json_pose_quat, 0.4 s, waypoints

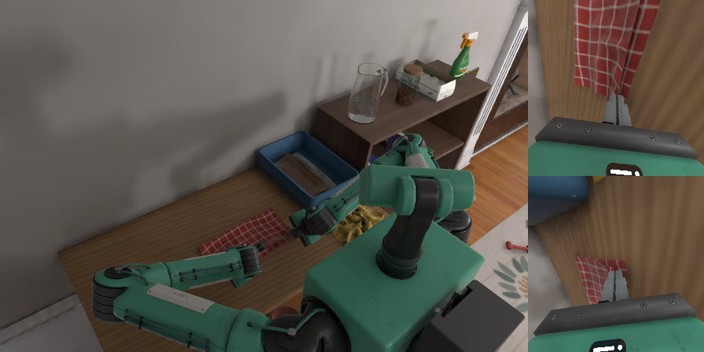R 511 -172 23, 58 1 -81, -81 -1 -58, 2. L 520 102 23, 57 -1 -82, -82 1 -57, 2. Base. Camera -177 554 1158, 57 -49 -66, -62 -78 4
{"right": {"position": [0.511, -0.172, 0.023], "rotation": [0.217, -0.676, 0.671, -0.214], "gripper": 0.002}, "left": {"position": [0.520, 0.102, 0.023], "rotation": [0.209, -0.672, 0.677, -0.213], "gripper": 0.002}, "base": [0.000, 0.000, 0.000]}

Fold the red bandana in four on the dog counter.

{"right": {"position": [0.510, -0.173, 0.024], "gripper": 0.015}, "left": {"position": [0.519, 0.102, 0.023], "rotation": [0.210, -0.672, 0.677, -0.213], "gripper": 0.015}}
